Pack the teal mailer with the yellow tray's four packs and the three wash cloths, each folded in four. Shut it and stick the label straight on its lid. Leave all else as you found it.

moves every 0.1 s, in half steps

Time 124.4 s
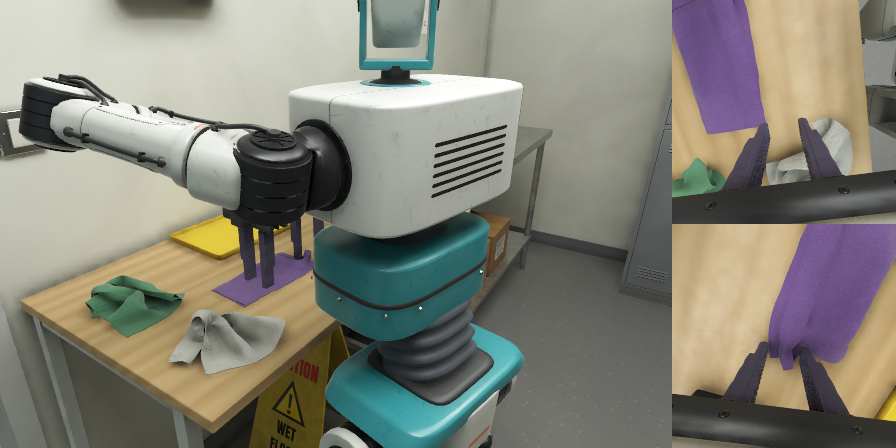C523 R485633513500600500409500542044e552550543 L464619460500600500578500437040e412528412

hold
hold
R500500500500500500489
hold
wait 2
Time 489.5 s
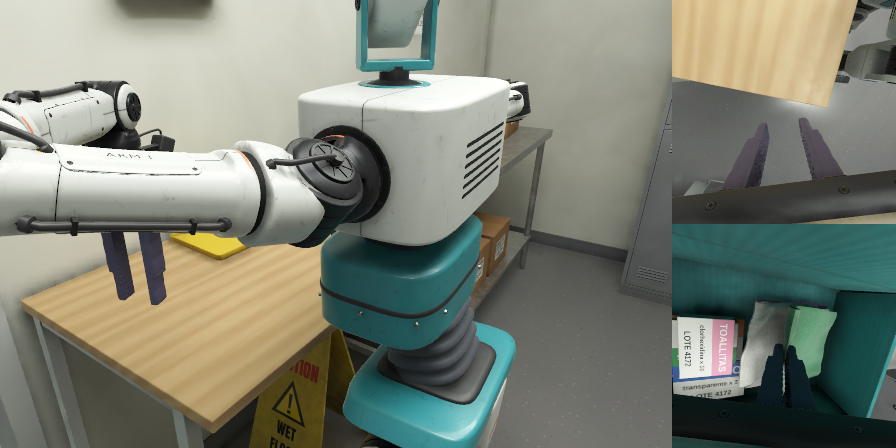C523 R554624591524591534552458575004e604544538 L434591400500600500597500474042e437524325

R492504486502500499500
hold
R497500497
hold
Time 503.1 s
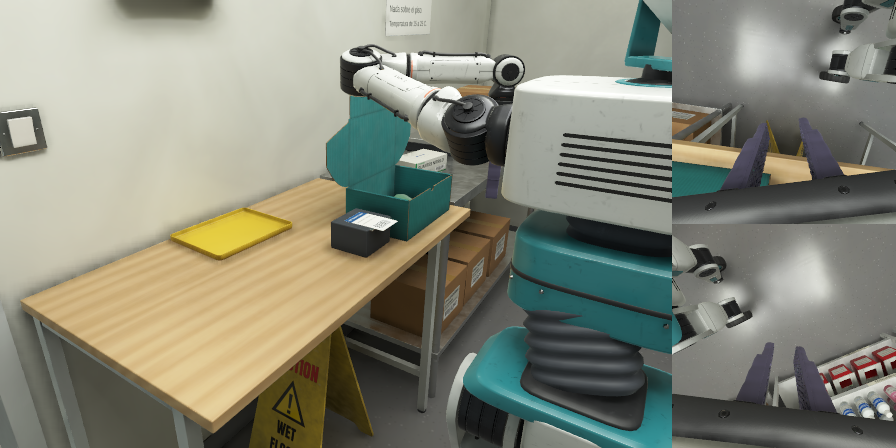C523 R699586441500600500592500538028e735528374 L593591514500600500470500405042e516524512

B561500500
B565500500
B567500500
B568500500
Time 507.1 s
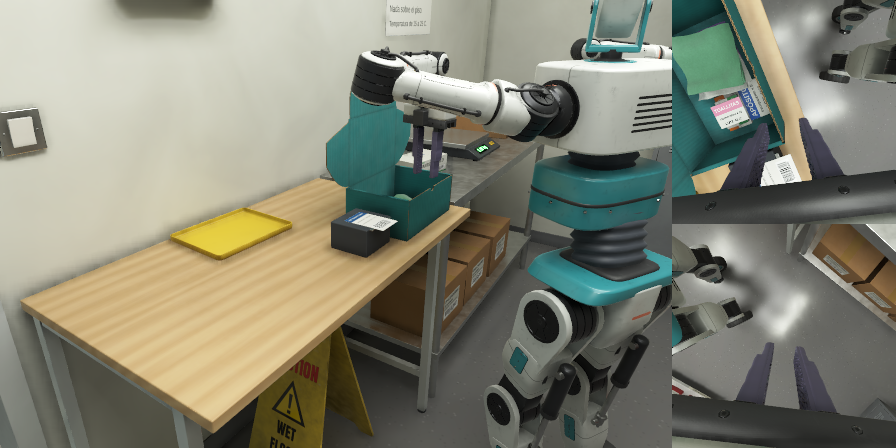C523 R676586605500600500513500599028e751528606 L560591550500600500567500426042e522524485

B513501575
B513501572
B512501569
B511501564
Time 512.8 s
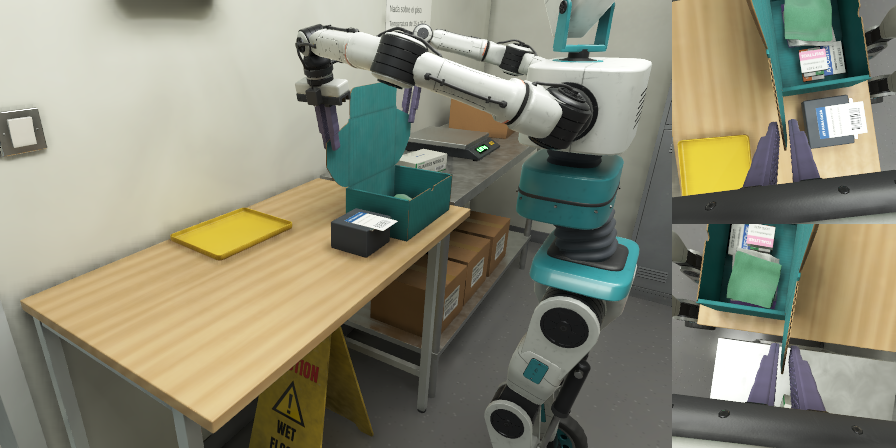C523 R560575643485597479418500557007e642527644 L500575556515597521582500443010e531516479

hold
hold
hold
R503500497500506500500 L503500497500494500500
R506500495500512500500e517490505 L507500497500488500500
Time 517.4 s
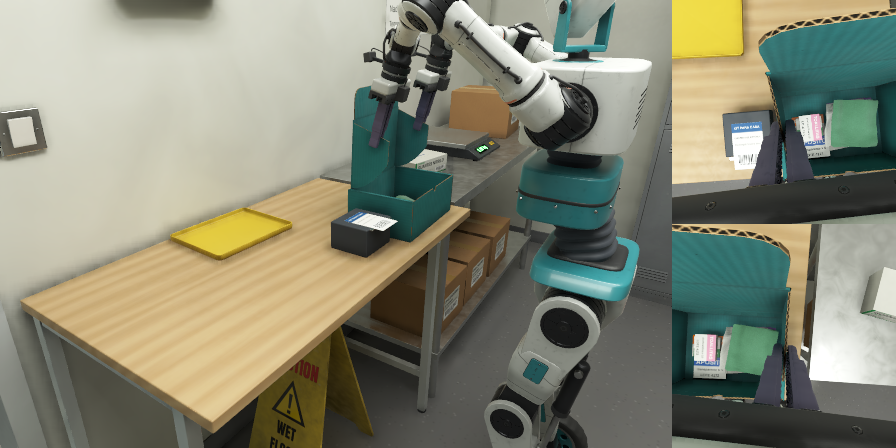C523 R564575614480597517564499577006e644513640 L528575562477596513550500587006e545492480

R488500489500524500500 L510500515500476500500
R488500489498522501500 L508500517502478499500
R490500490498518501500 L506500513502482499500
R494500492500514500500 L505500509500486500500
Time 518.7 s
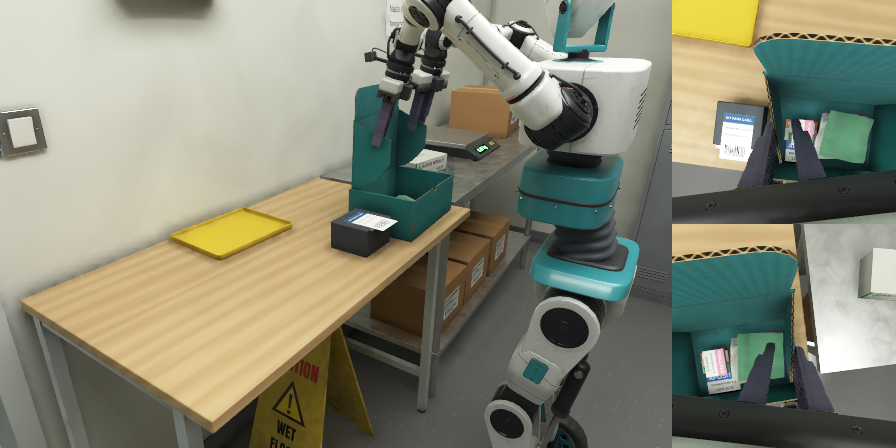C523 R562575612483597520576500565025e638512636 L530575566476597509534500594025e548491487

hold
R499500498500500500518 L500500500500500500518
hold
hold
hold
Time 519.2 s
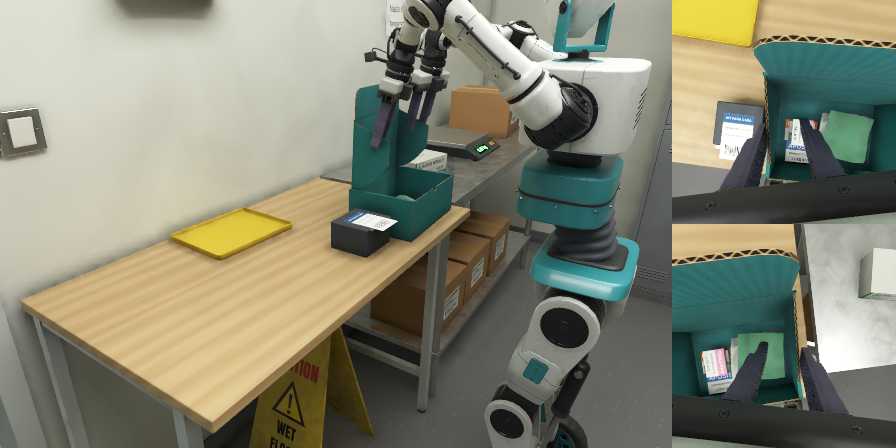C523 R562575612483597520576500565043e638512636 L530575566476597509534500594043e548491487

R500500500500500500518 L500500500500500500518
hold
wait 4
R500500500500500500525 L500500500500500500525
hold
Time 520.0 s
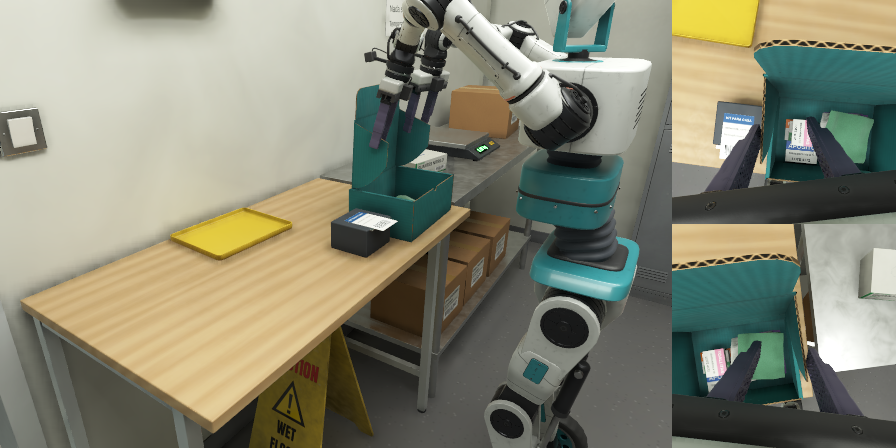C523 R562575612483597520576500565062e638512636 L530575566476597509534500594061e548491487

hold
hold
hold
hold
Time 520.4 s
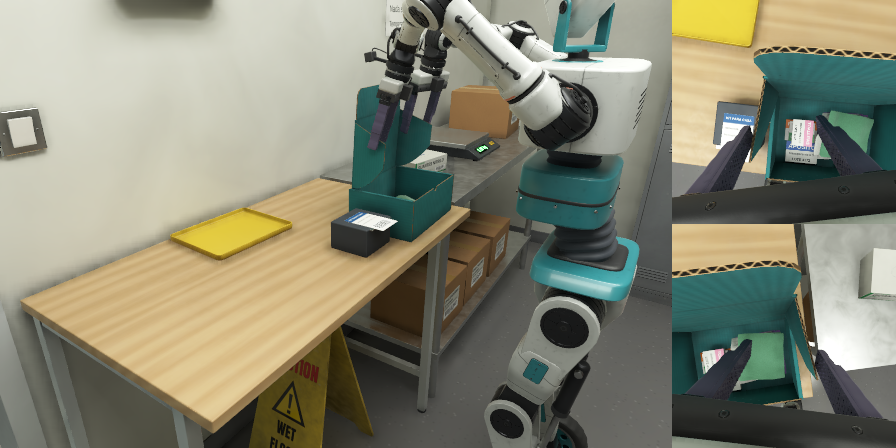C523 R562575612483597520576500565087e638512636 L530575566476597509534500594087e548491487

R500500500500502500525 L500500500500500500525
hold
R500500500500500500500
hold
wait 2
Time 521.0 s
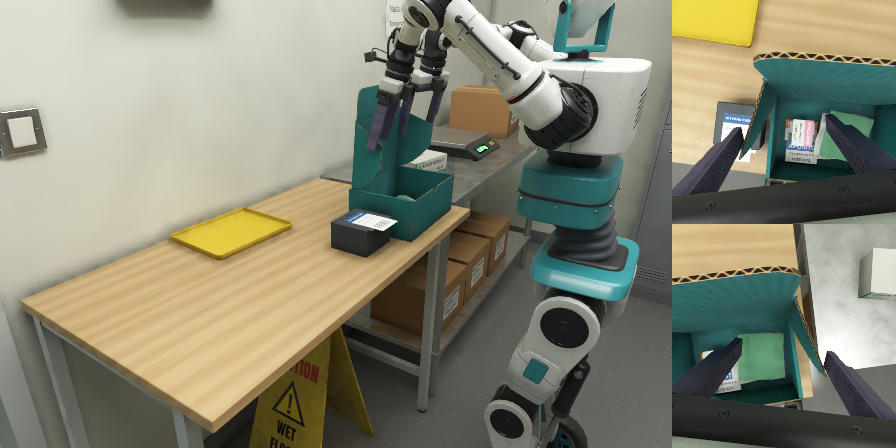C523 R562575612483597520576500565112e638512636 L530575566476597509534500594112e547491487

hold
R497500503 L497500503 B498500500
R492500506 L491500505 B495500500
R488500507 L488498507 B492500500
R485500510 L485498510 B490500500
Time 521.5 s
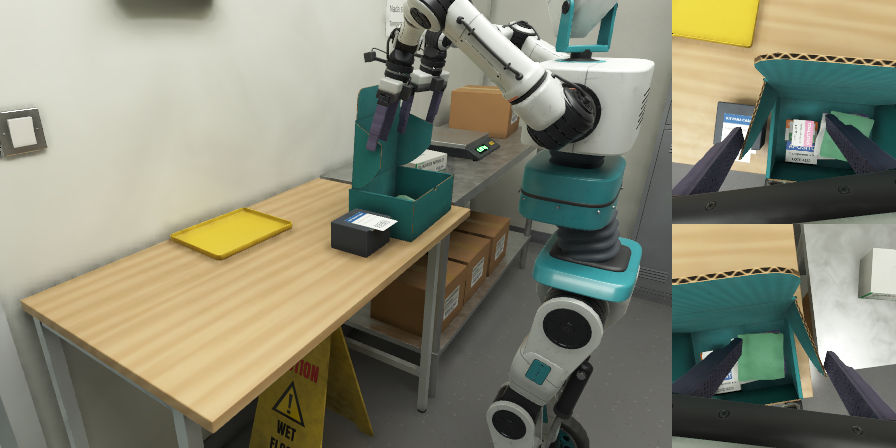C523 R562575612484597520576500565112e639512635 L529575566476597509534500594112e549492487

R482500512 L483500514 B489500500
R478500515 L478500515e500504516 B488500500
R476500514 L477500516 B486500500
R474500516 L475500517 B485500500
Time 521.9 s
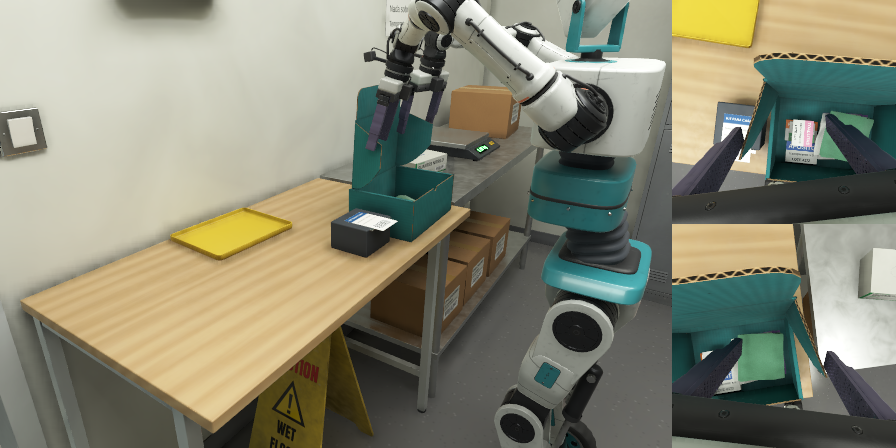C523 R561575612484597520576500565112e640513631 L529575566476597509534500594112e553493487

R474500516 L474500516 B485500500
R475500517 L474500516 B485500500
R477500516e491498492 L477500516 B486500500
R478500515 L480500516 B487500500
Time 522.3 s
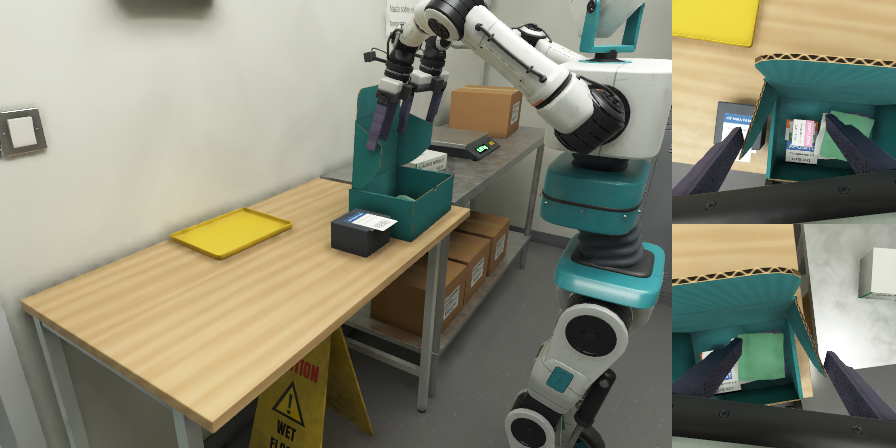C523 R561575612484597520576500565112e643514625 L529575566476597509534500594112e557496487

R480498513 L480500513 B488500500
R482500512 L482500512 B489500500
R485500510 L486500511 B491500500
R489500506 L491500508 B494500500
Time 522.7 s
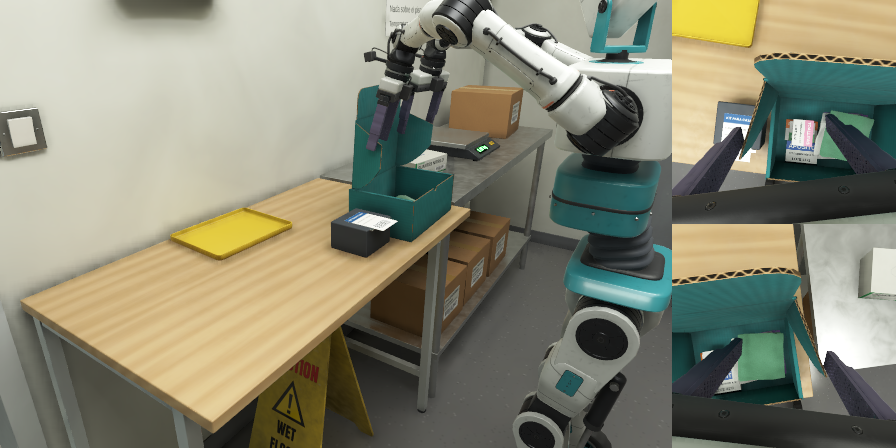C523 R562575612484597520576500565112e644515621 L530575566476597509534500594112e560498487

R494500505 L494500505 B496500500
R497500503
hold
hold
R500500500500500500467 L500500500500500500467
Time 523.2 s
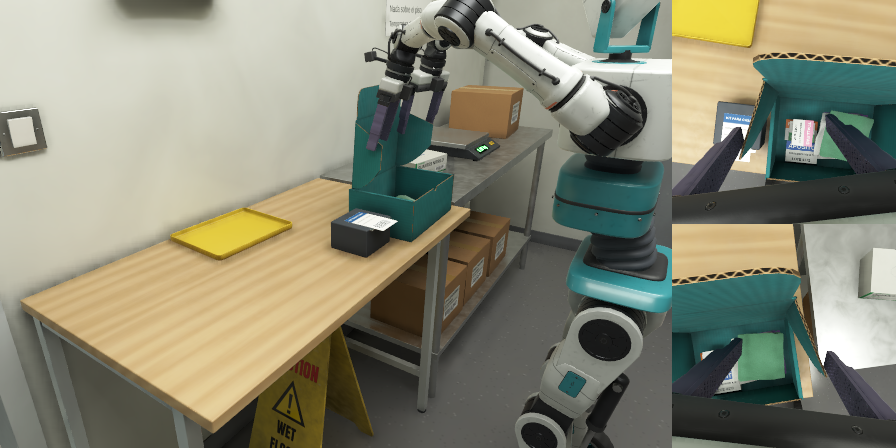C523 R562575612484597520576500565112e645515620 L530575566476597509534500594112e561499487

hold
hold
hold
hold
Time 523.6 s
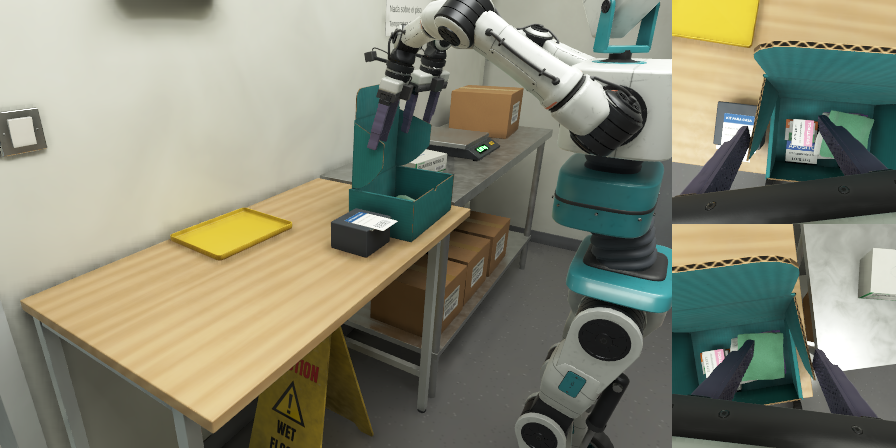C523 R562575612483597520576500565079e645515620 L530575566476597509534500594082e561499487

hold
hold
hold
R498500501500500500466 L498500501500500500466
hold
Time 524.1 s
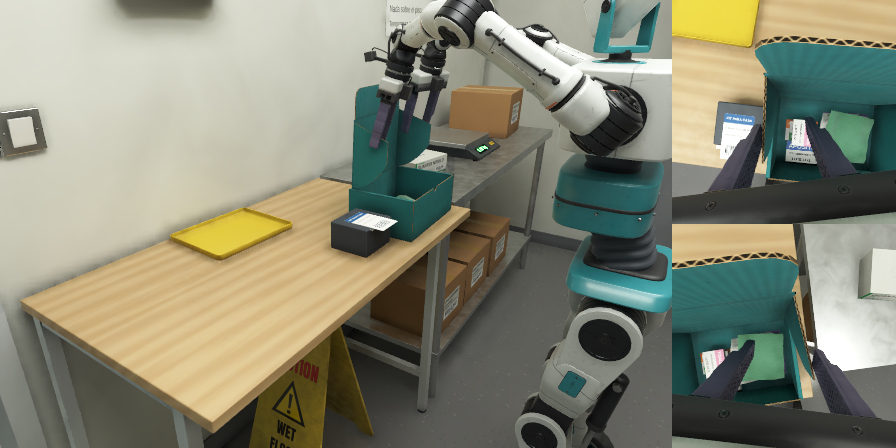C523 R561575612483597520576500565077e645515620 L530575566476597509534500594047e561499487

hold
hold
hold
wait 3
R503500500499496498496 L500500497499502498496
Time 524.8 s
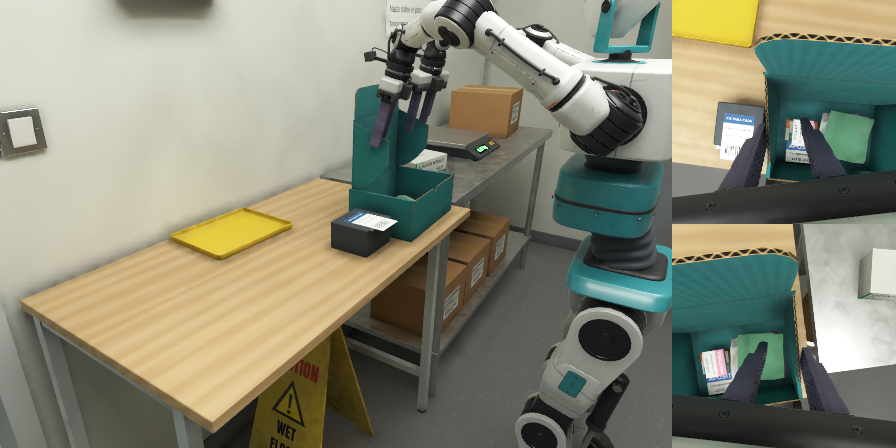C523 R561575612484597520576500565045e645515620 L530575566475597509534500594045e561499487

R504500502497494497488 L501500494499506496488
R505500503495490497500 L501500492498508494500
R507500502493486495480 L502500486497510493484
R508500504492484493500 L502498486495512491500
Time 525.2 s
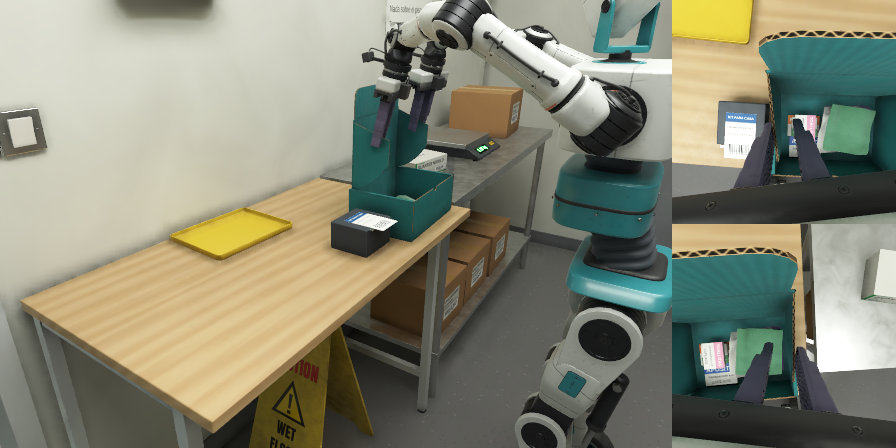C523 R563575613485597516572500569030e645516621 L530575564479597509539500592025e559500485

R508500504494484492492 L500498487495512491492
R508498504495486494500 L500498487497512493500
R507498502495486494496 L503498488497510493496
R507498502495488494500 L501500489497508493500
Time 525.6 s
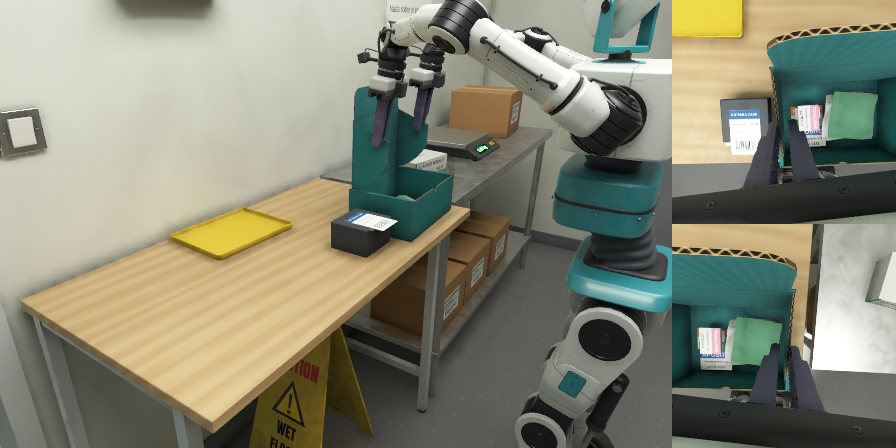C523 R564574614488599509562500578013e645517622 L530574561487599507548500588013e558502484

R504500502496492495500 L499500493498506494500
R503500500
hold
R500500500
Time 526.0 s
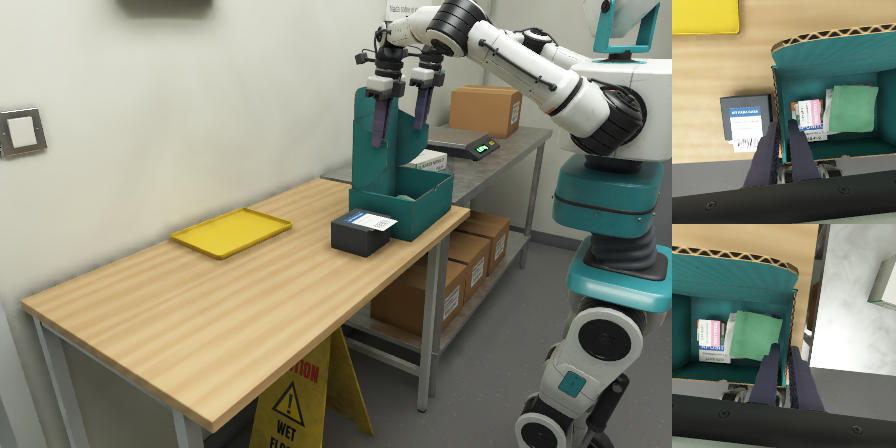C523 R565574614490599507559500581013e645518622 L530574560490599506550500587013e557503483

hold
R500500500500500500487 L500500500500500500486
hold
hold
hold
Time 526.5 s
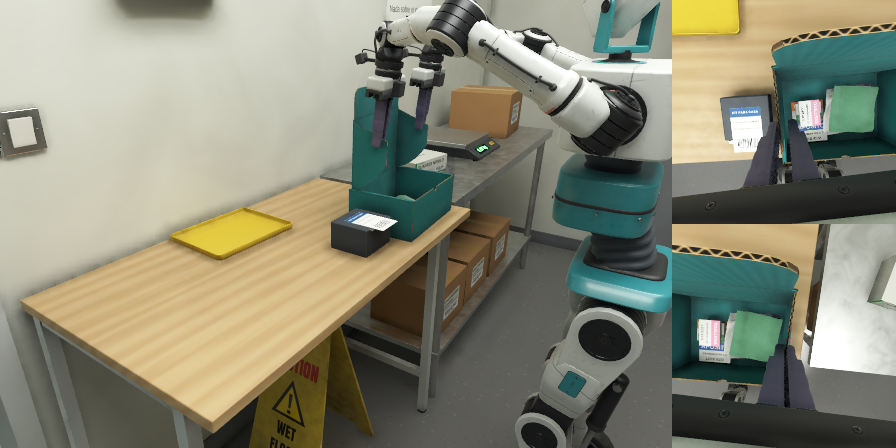C523 R565574614490599507559500581002e645518622 L530574560490599506550500587004e557503484

hold
L500500500
hold
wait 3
R504504499503500503500 L503502497503500503500
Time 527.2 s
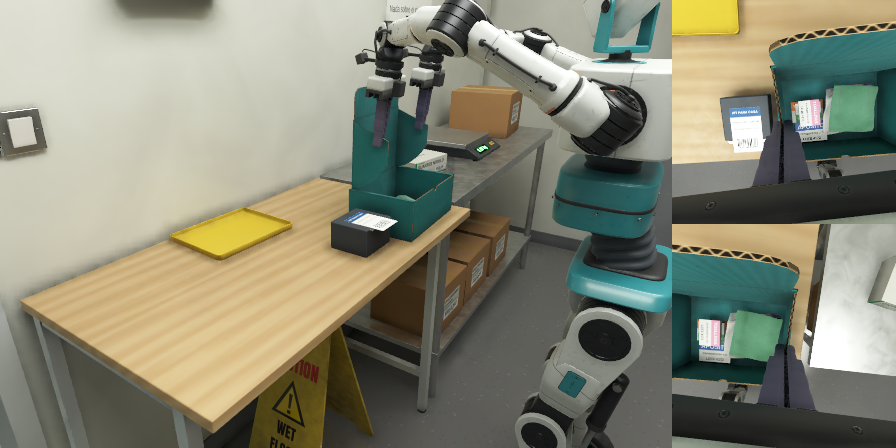C523 R565574614490599507559500581002e645518622 L530574560490599506551500586002e557503484

R507508497505500509500 L508506494505500509500
R514512492507502512500 L512510490507498512500
R517514489510502515500 L517514489510498515500
R518516491510500515500 L518516488511500517500e510476464
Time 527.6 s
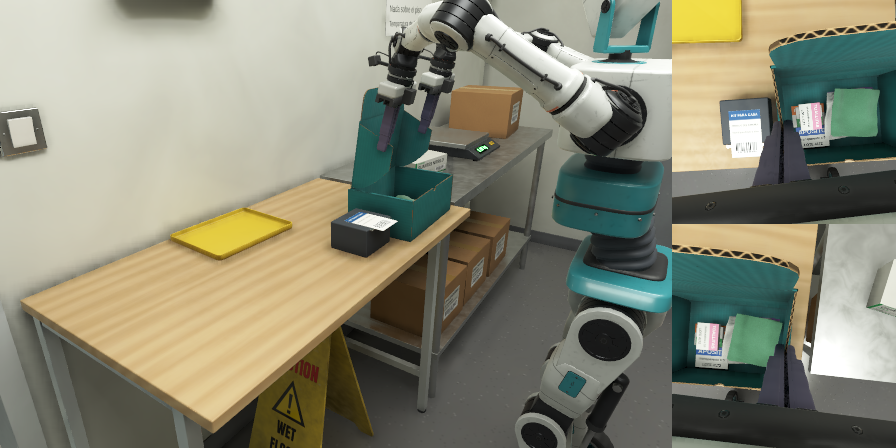C523 R568577612479597514559501581002e652518626 L533577558479597513551499586002e557499477

R518516491510500515500e535496518 L517516486510500515500
R520516489508502514500 L517516489510498515500e502492473
R517518489510502515500 L517518489510498515500e494504474
R515520490510500515500 L514520489510498515500e497502477
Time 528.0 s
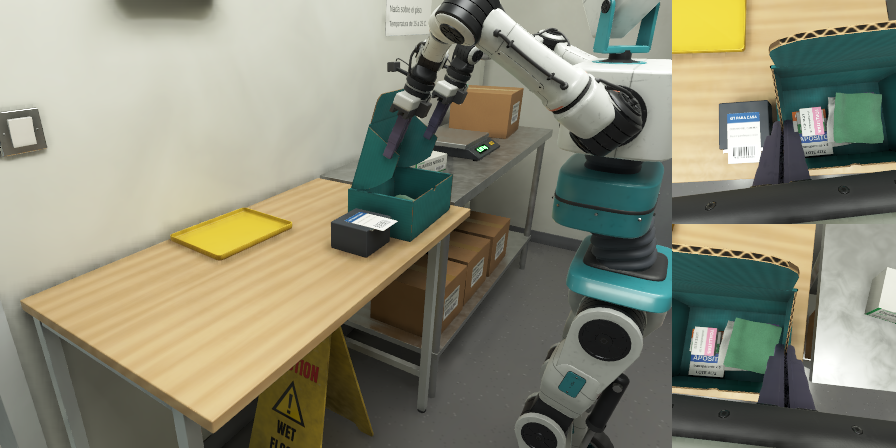C523 R572581609467592522559502581002e660517630 L537581556466592521551499586002e558497470

R515520490508500514500 L514520489508500514500e496504483
R512516493506502511500 L511516491508500509500e492510486
R509512495503502507500 L508512494505498506500e491510492
L505506496503498503500
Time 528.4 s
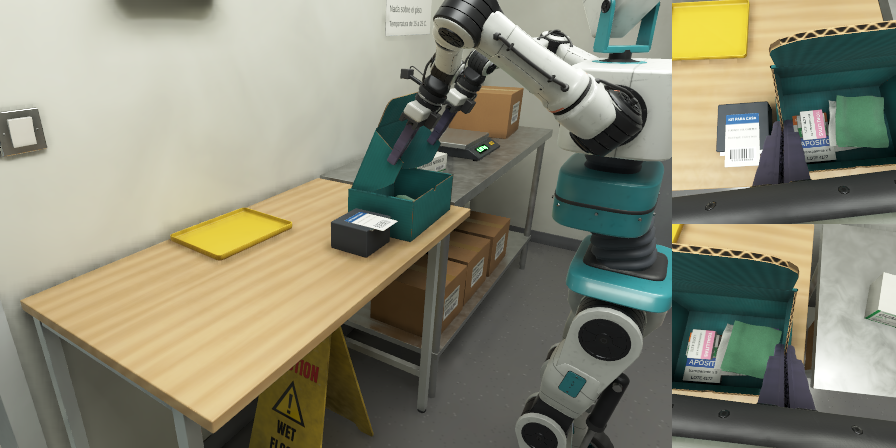C523 R574584608459587527558502581002e663518632 L539584554459587526551498586002e557498467

R502502499
hold
hold
R500502500500500500500
R503502500501500502500 L500502500501500502500
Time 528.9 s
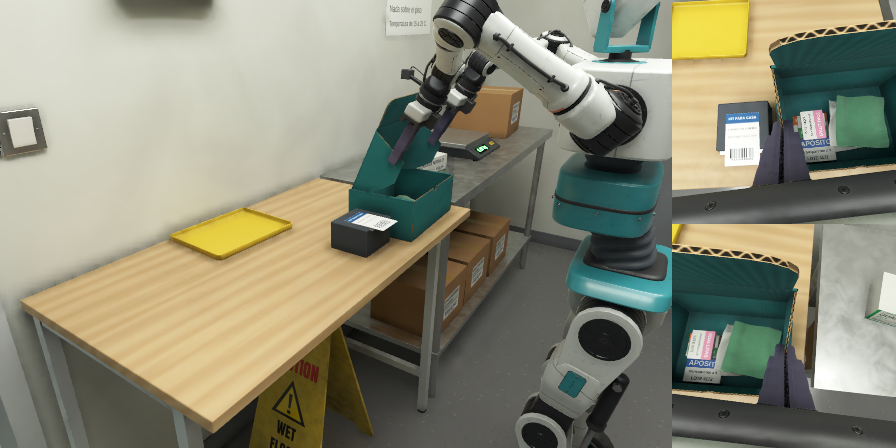C523 R574584608460587527558502581002e663519632 L539584554459588526551498586002e557498467

R504506499504500505500 L503506497504500505500
R505512496503502507500 L505512496506498508500
R509516495506502511500 L508516494509498511500
R512520493508500514500 L509520492508500514500e490516498
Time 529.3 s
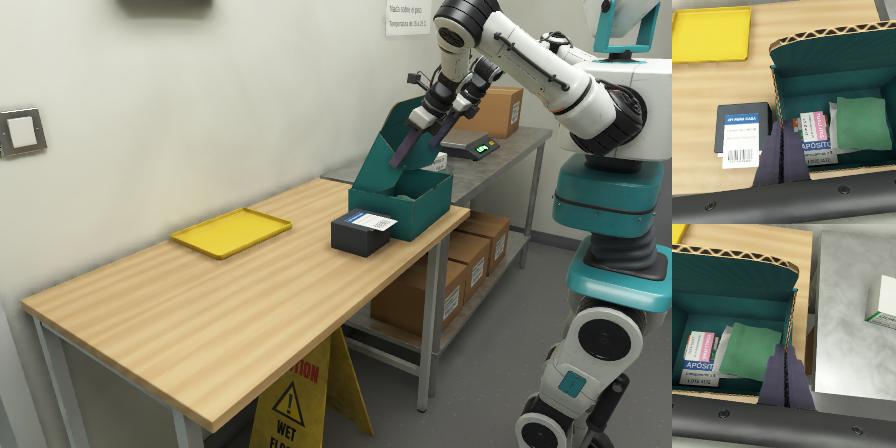C523 R575586607454583530558502581002e665520633 L540586553454584530551498586002e557498467

R512520493508500514500 L509520492508500514500e483526498
R511522494508502514500 L511522494510498512500
R509522495508502514500 L511522494510498512500
R509524495508500514500 L509524492508500514500
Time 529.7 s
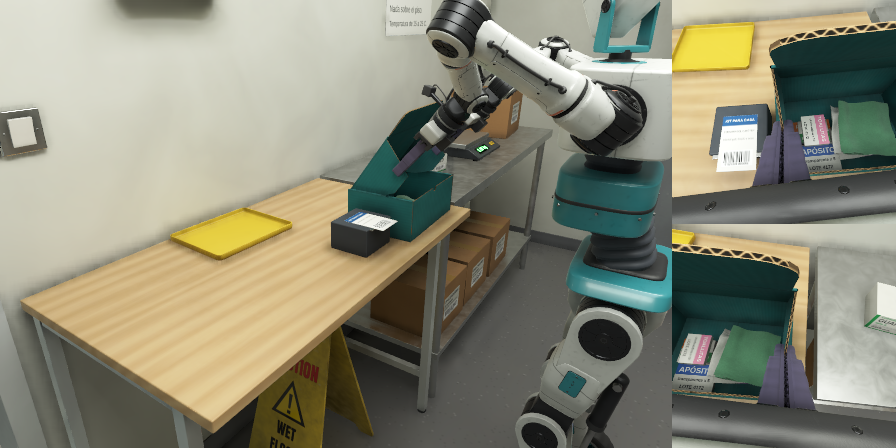C523 R577591606445575537558503581002e665523634 L542591552444575536551497586002e554503468

R509522495508500514500 L508522494508500514500
R509522495508502514500 L508524494510498512500
R507524497508502514500 L506524495510498512500e482542519
R506524498508500514500 L506524495508500514500e479552519
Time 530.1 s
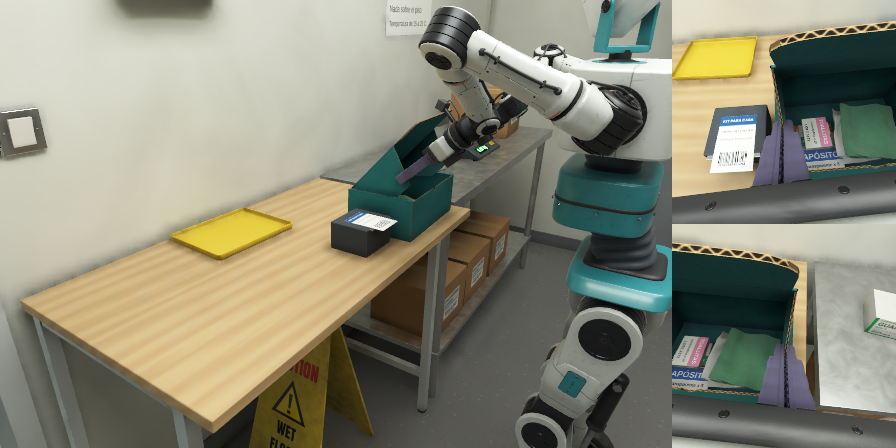C523 R579595605438566542558503582002e663529635 L544595551437566541552497586002e551509473

R506524498508500514500 L505524496508500514500e481552521
R505522496506502513500 L506522498509500511500e485550520
R503518497503502510500 L503518497508500509500e488546514
R502512499502500506500 L503512497505500506500e491534505
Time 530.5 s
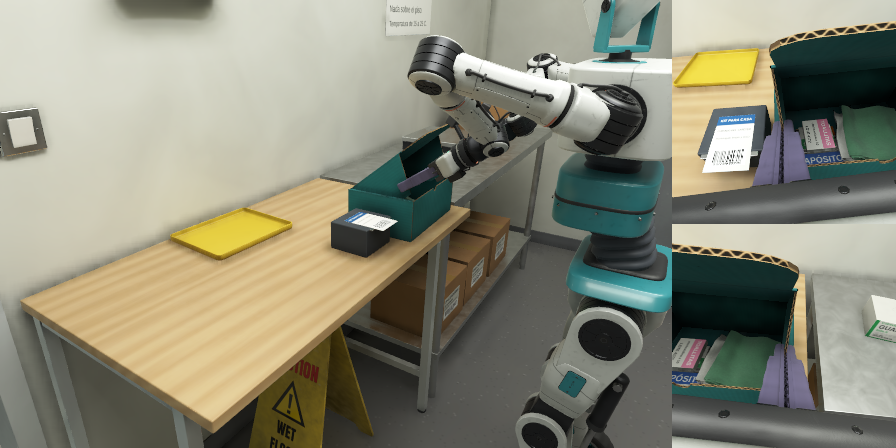C523 R580600604430555546557504582002e660535634 L545600550430555545552496585002e548520477

hold
hold
hold
hold
R500502500500500500540
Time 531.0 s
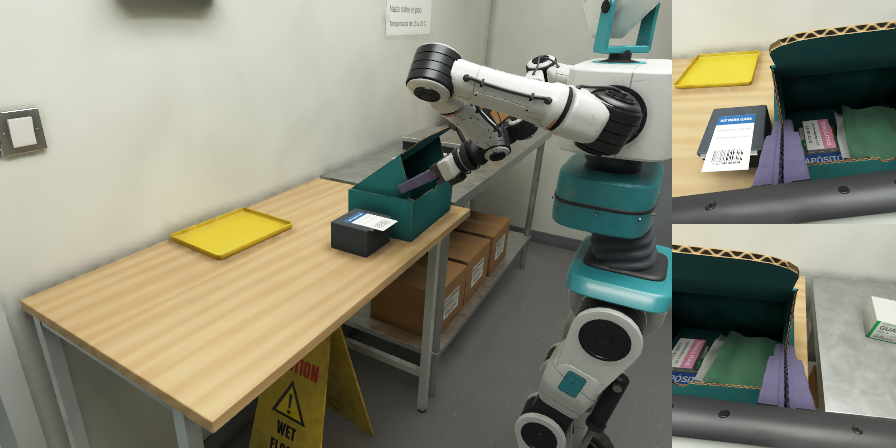C523 R580601604430554546557504582002e660536634 L545601550429554546552496585002e547522477

R500502500500500500540
R500500500499500498540
R500500500499500498540
R500500500500500500526
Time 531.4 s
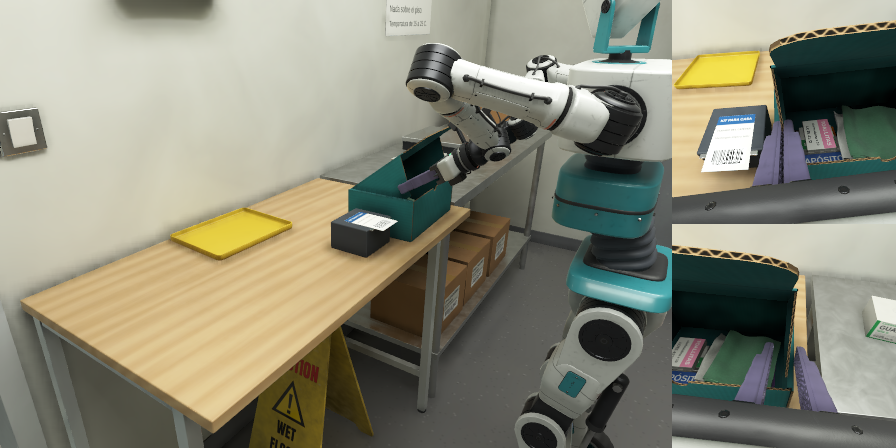C523 R580601604430555546557504582029e660536634 L545601550429554546552496585002e547522477

hold
hold
hold
hold
hold
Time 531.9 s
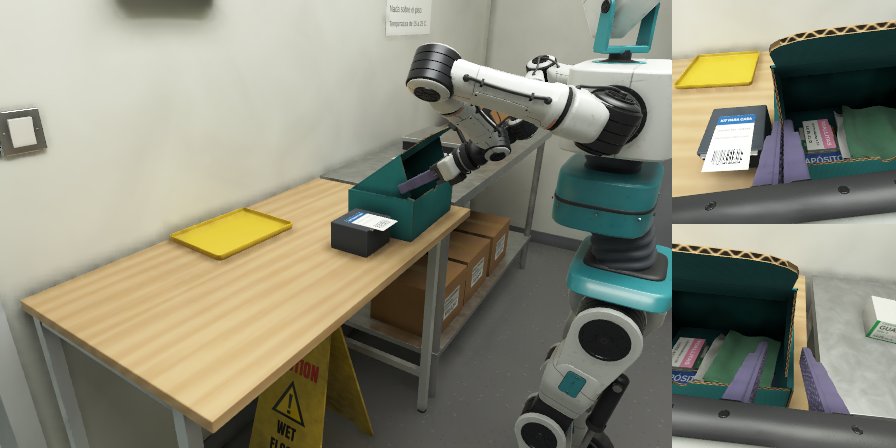C523 R580601604430554546557504582044e660536634 L545601550429554546552496585002e547522477

R502498499496494501505e518488506
R503498500493486503515
R506496501489476506500
R506496498487470506509
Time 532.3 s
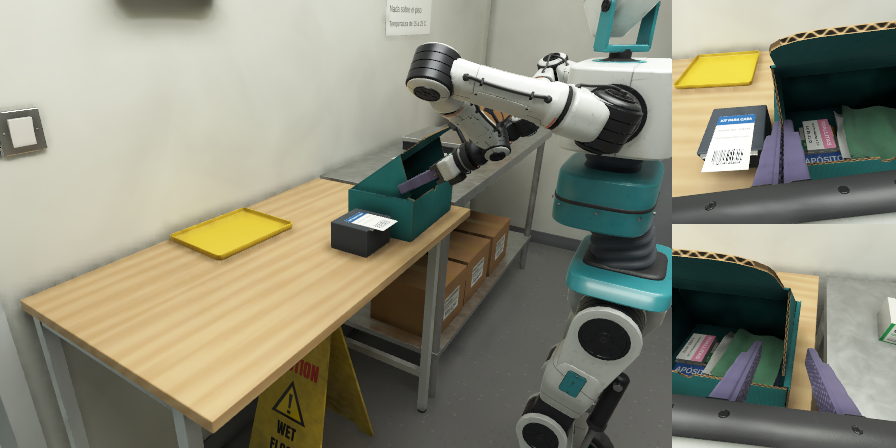C523 R581601604423555533546511588068e670535638 L545601550429554546552496585002e547522477

R506494498483468508500
R506492498483470511508
R509492498483470511500
R509494498482470509505e602522495
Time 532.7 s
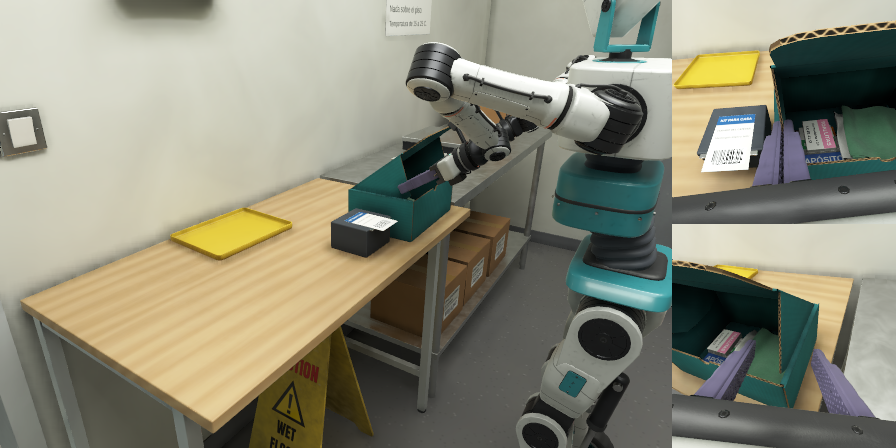C523 R582599604415552511526523594076e694536640 L545601550429554546552496585002e547522477

R508492501482470509500
R511490501483468511500
R517486505487468513500
R520482509490468513493
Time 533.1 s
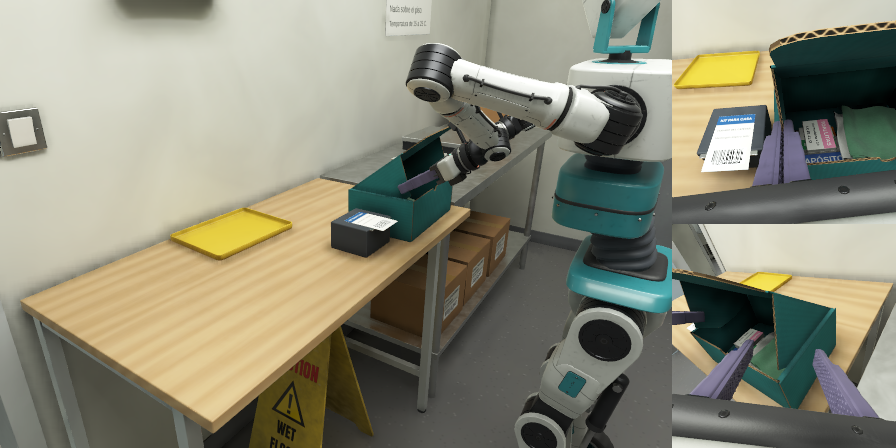C523 R586597605412543482498536593081e711539637 L545601550429554546552496585002e547522477

R523476512496466514500
R525472516500466516485e524488491
R527476514501468514500e525514493
R530482512506468513480e516522495
